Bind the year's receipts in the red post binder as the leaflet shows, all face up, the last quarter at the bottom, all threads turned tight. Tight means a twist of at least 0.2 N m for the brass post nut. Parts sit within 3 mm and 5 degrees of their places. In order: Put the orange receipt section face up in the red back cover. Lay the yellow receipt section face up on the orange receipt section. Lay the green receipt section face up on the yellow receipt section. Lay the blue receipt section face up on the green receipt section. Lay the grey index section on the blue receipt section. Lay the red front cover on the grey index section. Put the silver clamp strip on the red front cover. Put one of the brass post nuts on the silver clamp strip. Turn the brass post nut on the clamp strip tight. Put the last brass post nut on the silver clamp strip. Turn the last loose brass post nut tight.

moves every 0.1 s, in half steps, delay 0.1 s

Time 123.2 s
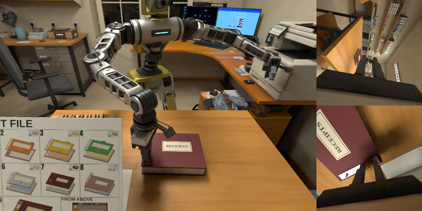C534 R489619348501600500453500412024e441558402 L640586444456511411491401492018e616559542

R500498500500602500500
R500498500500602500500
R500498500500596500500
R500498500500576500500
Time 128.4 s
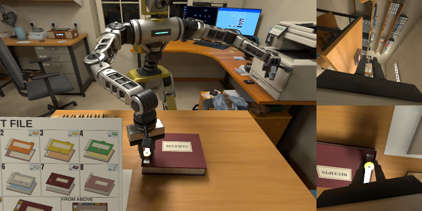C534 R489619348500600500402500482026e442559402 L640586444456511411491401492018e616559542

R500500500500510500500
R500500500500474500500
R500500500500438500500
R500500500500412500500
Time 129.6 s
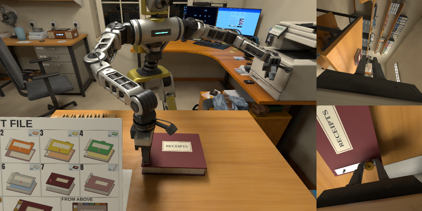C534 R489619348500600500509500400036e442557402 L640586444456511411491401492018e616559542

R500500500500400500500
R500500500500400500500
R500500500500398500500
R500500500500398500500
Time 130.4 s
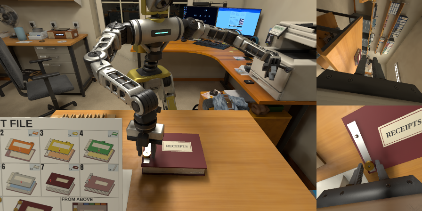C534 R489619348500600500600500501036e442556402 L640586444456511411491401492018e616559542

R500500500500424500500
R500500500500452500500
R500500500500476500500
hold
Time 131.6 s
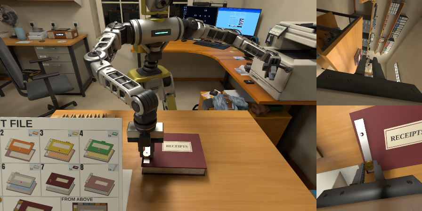C534 R489619348500600500598500480024e442557402 L640586444456511411491401492018e616559542

R500500500500602500500
R500500500500602500500
R500500500500600500500
R500500500500600500500
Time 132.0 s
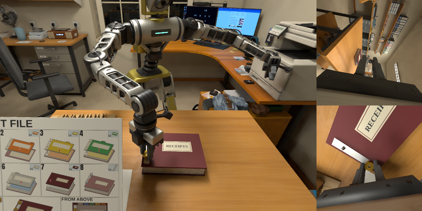C534 R489619348500600500558500419024e442557402 L640586444456511411491401492018e616559542

R500500500500602500500
R500498500500602500500
R500498500500602500500
R500498500500600500500
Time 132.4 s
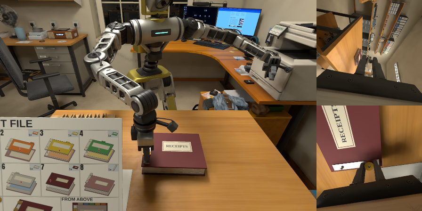C534 R489619348500600500488500401024e442558402 L640586444456511411491401492018e616559542

R500498500500600500500
R500498500500602500500
R500498500500602500500
R500498500500602500500
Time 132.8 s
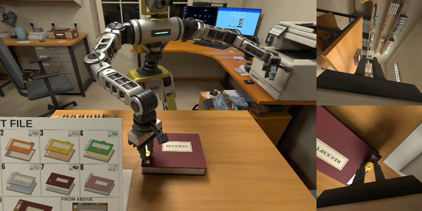C534 R489619348500600500424500435024e441559402 L640586444456511411491401492018e616559542

R500498500500596500500
R500498500500574500500
R500498500500548500512
R500498500500510500500
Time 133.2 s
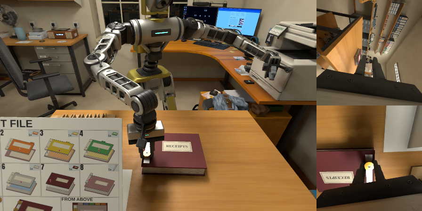C534 R489619348500600500400500491024e441559402 L640586444456511411491401492018e616559542

R500500500500474500500
R500500500500438500500
R500500500500412500500
R500500500500400500500
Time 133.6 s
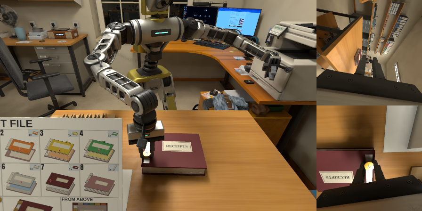C534 R489619348500600500406500465024e442559402 L640586444456511411491401492018e616559542

R500500500500400500500
R499500502500400500500
R500500500500398500500
R500500500500398500500
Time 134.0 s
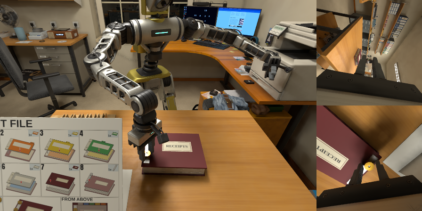C534 R489619348500600500455500411036e441558402 L640586444456511411491401492018e616559542

R502500501500400500500
R500500500500400500500
R500500500500398500500
R500500500500398500500
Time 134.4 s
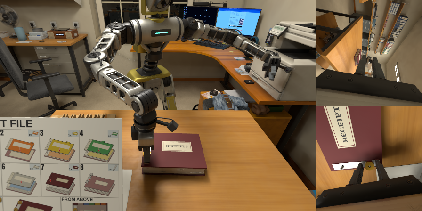C534 R489619348500600500527500404036e442557402 L640586444456511411491401492018e616559542

R500500500500400500500
R500500500500400500500
R500500500500398500500
R500500500500398500500
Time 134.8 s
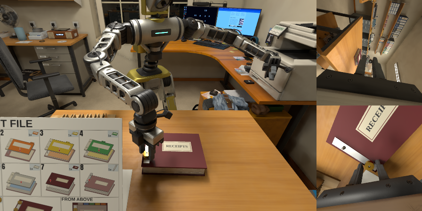C534 R489619348500600500585500448036e442557402 L640586444456511411491401492018e616559542

R500500500502400501500
R500500500502400501500
R500500500500402500500
R498500499500424500500
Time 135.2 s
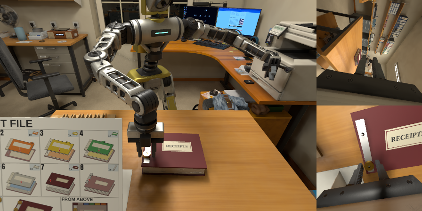C534 R489619348499600500598500519036e442556402 L640586444456511411491401492018e616559542

R498500499500450500500
R500500500500476500500
hold
hold
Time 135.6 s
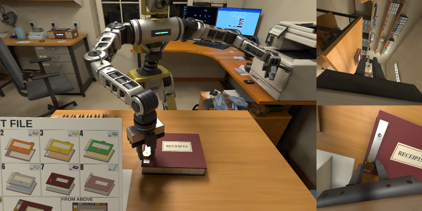C534 R489619348499600500587500549036e442556402 L640586444456511411491401492018e616559542

R500500500500516500464
R500500500500536500500
R500500500500564500500
R500500500500586500500
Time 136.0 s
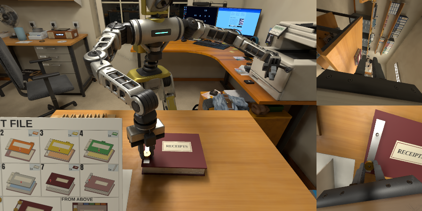C534 R489619348500600500595500532024e442556402 L640586444456511411491401492018e616559542

R500500500500598500500
R500500500500602500500
R500500500500602500500
R500500500500600500500
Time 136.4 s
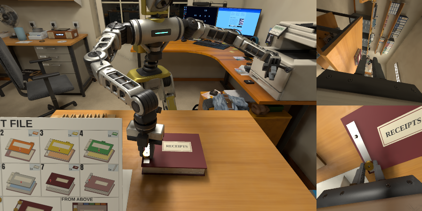C534 R489619348500600500593500462024e442557402 L640586444456511411491401492018e616559542

R500500500500600500500
R500500500500602500500
R500500500500602500500
R500500500500602500500
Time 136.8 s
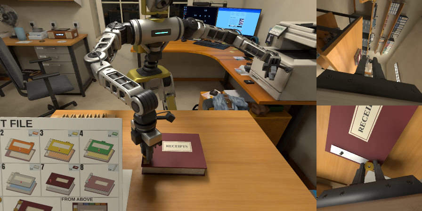C534 R489620348500600500542500409024e442557402 L640586444456511411491401492018e616559542

R500500500500600500500
R500500500500600500500
R500500500500602500500
R500500500500602500500
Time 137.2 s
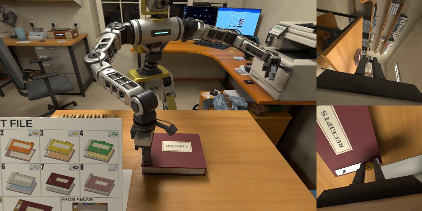C534 R489620348500600500470500405024e442558402 L640586444456511411491401492018e616559542

R500500500500600500500
R500500500500600500500
R500498500500602500500
R499498502500598500500
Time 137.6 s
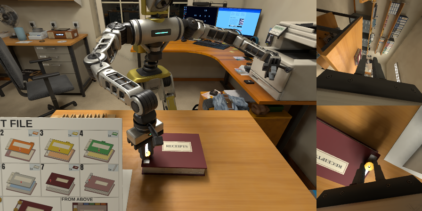C534 R489620348500600500413500450024e442559402 L640586444456511411491401492018e616559542

R500498500500576500500
R500498500500546500512
R500500500500508500500
R502500501500474500500
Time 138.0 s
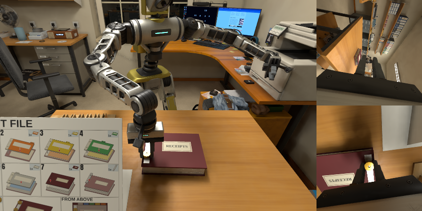C534 R489619348500600500400500494036e441559402 L640586444456511411491401492018e616559542

R502502501500440500500
R500500500500414500500
R498500499500400500500
R500500500500398500500
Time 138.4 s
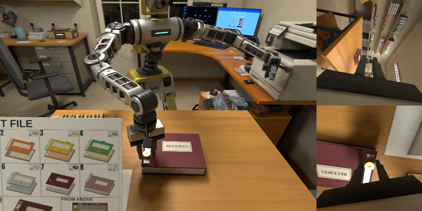C534 R489619348500600500414500448036e441558402 L640586444456511411491401492018e616559542

R499500502500398500500
R500500500500400500500
R500500500500400500500
R502500501500398500500
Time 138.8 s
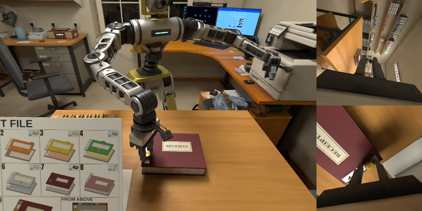C534 R489620348500600500472500404036e442558402 L640586444456511411491401492018e616559542

R500500500500398500500
R500500500500400500500
R500500500500400500500
R500500500500398500500
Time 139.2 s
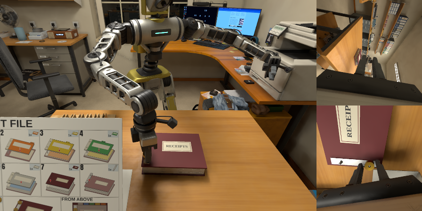C534 R489620348500600500545500411036e442557402 L640586444456511411491401492018e616559542

R500500500500398500500
R500500500500400500500
R500500500500400500500
R500500500500398500500
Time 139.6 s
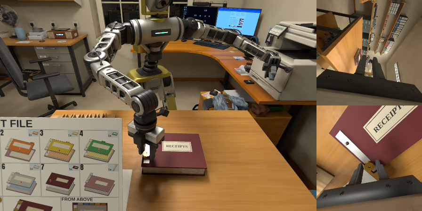C534 R489620348500600500593500464036e442557402 L640586444456511411491401492018e616559542

R500500500500398500500
R500500500500404500500
R500500500502426501500
R500500500502450501500
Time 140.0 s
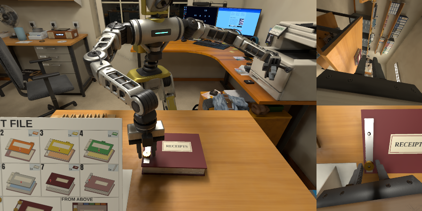C534 R489620348500600500594500534036e442556402 L640586444456511411491401492018e616559542

R500500500500474500500
hold
hold
hold
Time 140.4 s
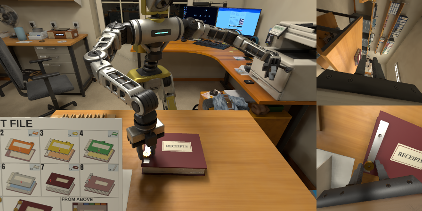C534 R489620348500600500587500549036e442556402 L640586444456511411491401492018e616559542

R500500500500516500464
R500500500500536500500
R500500500500560500500
R500500500500576500500
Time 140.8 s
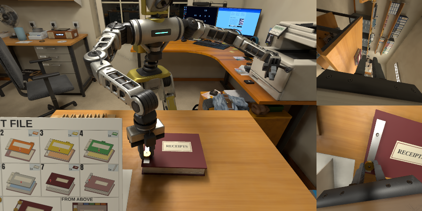C534 R489620348500600500594500533026e442556402 L640586444456511411491401492018e616559542

R500500500500568500500
R500500500500546500500
R500500500500524500500
hold
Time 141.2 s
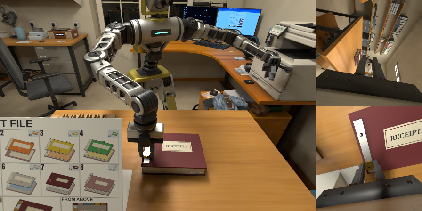C534 R489620348500600500600500491026e442557402 L640586444456511411491401492018e616559542

hold
R500500500500516500500
R500500500500532500500
R500500500500550500500
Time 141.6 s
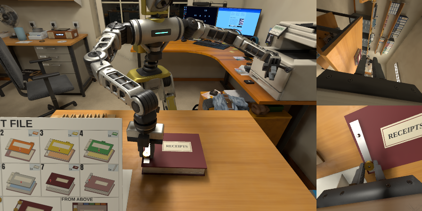C534 R489620348500600500598500482026e442557402 L640586444456511411491401492018e616559542

R500500500500564500500
R500500500500570500500
R500500500500570500500
R500500500500570500500
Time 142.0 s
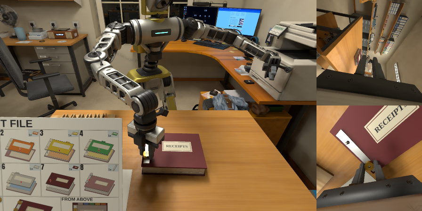C534 R489620348500600500580500440026e442557402 L640586444456511411491401492018e616559542

R500500500500568500500
R500500500500556500500
R500498500500540500500
R500498500500520500500
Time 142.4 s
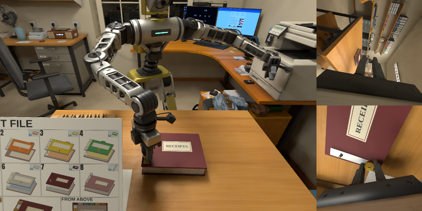C534 R489620348500600500546500411026e442557402 L640586444456511411491401492018e616559542

hold
hold
R500498500500500500500
hold
R500498500500510500500
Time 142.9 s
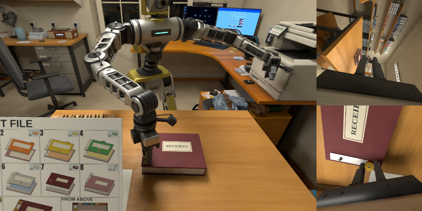C534 R489620348500600500541500409026e442557402 L640586444456511411491401492018e616559542

R500498500500524500500
R500498500500540500500
R500498500500558500500
R499498502500568500500
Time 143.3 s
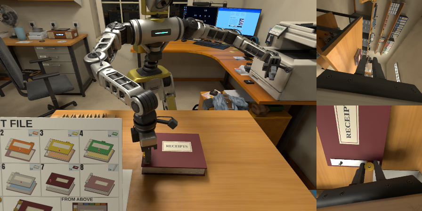C534 R489620348500600500514500401026e442558402 L640586444456511411491401492018e616559542

R499498502500570500500
R500498500500570500500
R500498500500570500500
R500498500500562500500
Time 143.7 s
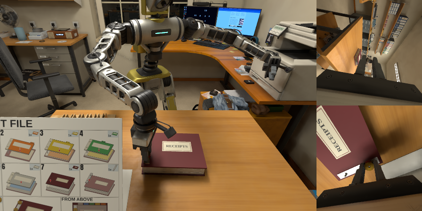C534 R489620348500600500463500407026e442558402 L640586444456511411491401492018e616559542

R499498502500548500500
R499498502500530500500
R499498502500514500500
hold
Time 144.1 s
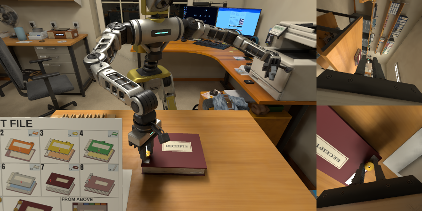C534 R489620348500600500441500419026e441558402 L640586444456511411491401492018e616559542

hold
R500498500500498500510
hold
hold
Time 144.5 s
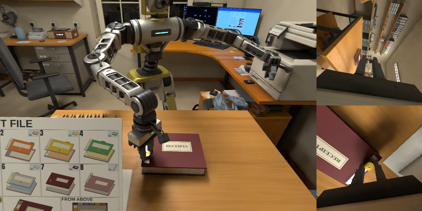C534 R489619348500600500441500419036e441558402 L640586444456511411491401492018e616559542

hold
R500502500500498500500
R500500500500486500500
R500500500500466500500
R500500500500436500500
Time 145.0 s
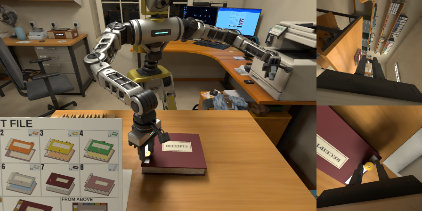C534 R489619348500600500448500415036e441558402 L640586444456511411491401492018e616559542

R500500500500410500500
R500500500500398500500
R500500500500396500500
R500500500500396500500
